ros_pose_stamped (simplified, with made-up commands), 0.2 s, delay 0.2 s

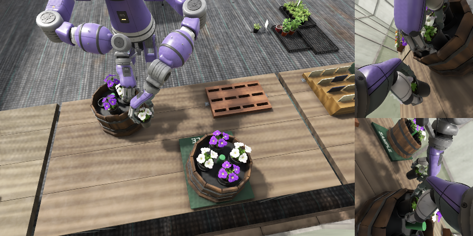R 499 92 180, 18 -33 -93, 87 49 0, 46, tips 16 14 125, 21 74 126, 4 77 125, -13 72 122. L 610 187 168, 35 12 -93, -31 95 0, 48, tips 15 -14 125, 21 -76 125, 5 -78 126, -13 -72 121. Base. Camera 1009 378 838, -51 -6 -86, -6 100 -3
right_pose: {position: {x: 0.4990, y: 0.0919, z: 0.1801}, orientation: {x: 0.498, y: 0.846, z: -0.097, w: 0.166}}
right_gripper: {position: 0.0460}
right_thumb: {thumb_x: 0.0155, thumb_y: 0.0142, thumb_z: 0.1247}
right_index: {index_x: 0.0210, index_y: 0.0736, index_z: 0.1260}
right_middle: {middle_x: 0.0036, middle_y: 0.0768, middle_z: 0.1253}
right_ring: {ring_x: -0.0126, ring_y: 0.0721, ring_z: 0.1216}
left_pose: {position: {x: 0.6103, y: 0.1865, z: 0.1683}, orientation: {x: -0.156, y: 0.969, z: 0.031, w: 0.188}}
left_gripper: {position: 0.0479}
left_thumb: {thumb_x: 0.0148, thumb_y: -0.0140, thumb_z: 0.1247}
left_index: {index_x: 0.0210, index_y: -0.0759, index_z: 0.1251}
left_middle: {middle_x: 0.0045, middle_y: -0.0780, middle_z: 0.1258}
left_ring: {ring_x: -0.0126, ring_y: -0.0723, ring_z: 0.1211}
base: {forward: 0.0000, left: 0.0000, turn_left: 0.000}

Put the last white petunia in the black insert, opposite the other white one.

right_pose: {position: {x: 0.4989, y: 0.0928, z: 0.1694}, orientation: {x: 0.498, y: 0.846, z: -0.097, w: 0.166}}
right_gripper: {position: 0.0310}
right_thumb: {thumb_x: 0.0153, thumb_y: 0.0220, thumb_z: 0.1233}
right_index: {index_x: 0.0206, index_y: 0.0687, index_z: 0.1249}
right_middle: {middle_x: 0.0036, middle_y: 0.0745, middle_z: 0.1249}
right_ring: {ring_x: -0.0124, ring_y: 0.0701, ring_z: 0.1210}
left_pose: {position: {x: 0.6103, y: 0.1869, z: 0.1690}, orientation: {x: -0.155, y: 0.969, z: 0.031, w: 0.189}}
left_gripper: {position: 0.0333}
left_thumb: {thumb_x: 0.0138, thumb_y: -0.0214, thumb_z: 0.1242}
left_index: {index_x: 0.0213, index_y: -0.0724, index_z: 0.1249}
left_middle: {middle_x: 0.0048, middle_y: -0.0759, middle_z: 0.1251}
left_ring: {ring_x: -0.0124, ring_y: -0.0706, ring_z: 0.1207}
base: {forward: 0.0001, left: 0.0002, turn_left: 0.000}
